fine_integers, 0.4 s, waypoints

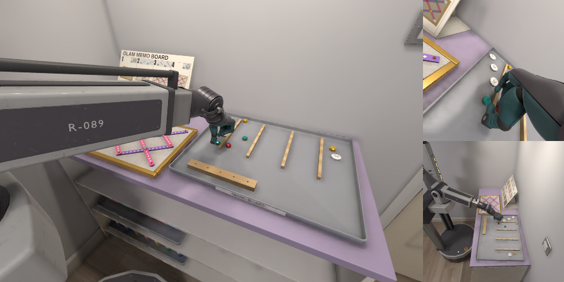R 654 -59 33, 0 0 -100, 100 7 0, 13, tips 18 25 104, 18 71 105, 7 36 87, -8 32 78, -18 32 70. Base. Camera 124 -349 458, 69 42 -58, 51 -86 -1
65432,-5863,3322,-21360,-23003,-67,1347,1759,2488,10379,1771,7053,10538,653,3618,8683,-824,3157,7802,-1793,3204,7004,0,0,0

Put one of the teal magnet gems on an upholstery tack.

65911,-5829,129,-21357,-23001,-67,1337,1752,2469,10379,1766,7060,10533,652,3623,8696,-825,3134,7694,-1750,3284,7072,18,-4,0
